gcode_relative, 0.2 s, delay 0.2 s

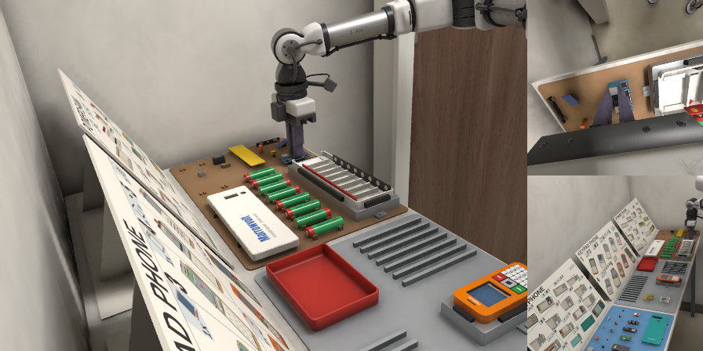R 620 -375 22, 0 0 -100, -41 91 0, 12. Base. Camera 670 556 405, 3 -90 -43, -99 2 -10

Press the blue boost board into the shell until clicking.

G91 G1 X-2.9 Y5.7 Z18.9 A0.0 B0.0 C0.0 S0.0
